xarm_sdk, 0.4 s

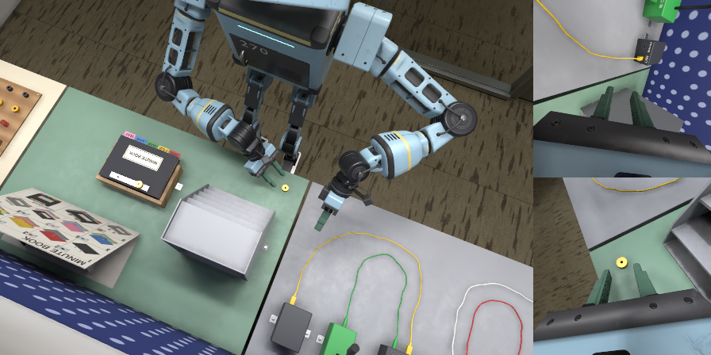R 381 160 50, 17 69 -71, 97 -23 0, 40. L 495 347 165, 73 -8 -68, 68 -8 73, 30. Base. Camera 793 277 1324, -30 -11 -95, -41 91 2
right.set_servo_cartesian([380.7, 160.2, 50.4, 179.6, -45.0, 76.9])
right.set_gripper_position(306)
left.set_servo_cartesian([495.2, 346.5, 164.9, 132.9, -0.1, 83.5])
left.set_gripper_position(236)
base.move(0.0, 0.0, 0.0)

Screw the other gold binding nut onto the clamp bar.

right.set_servo_cartesian([386.4, 184.2, 27.4, 179.6, -45.0, 76.9])
left.set_servo_cartesian([495.4, 346.5, 165.0, 132.9, -0.1, 83.5])
